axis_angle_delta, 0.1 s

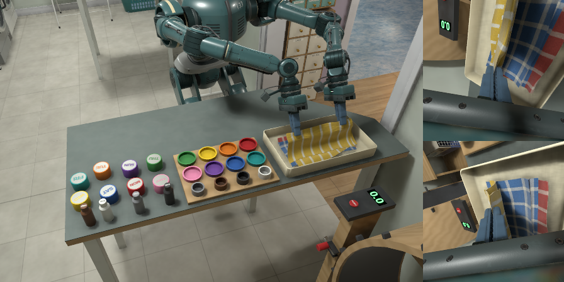R 663 -32 93, 54 -9 -84, -83 13 -55, 2. L 689 140 91, 53 -9 -84, -83 14 -54, 3. Base. Camera 1301 -645 822, -67 32 -67, 45 89 -2

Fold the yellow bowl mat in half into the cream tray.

right position: 1.1 -0.2 1.0; rotation: -0.16 -0.99 0.00 1.1; gripper: 0.1
left position: 1.0 -0.1 1.0; rotation: -0.02 -1.00 0.00 1.6; gripper: 0.1
base: 0.0 0.0 0.0
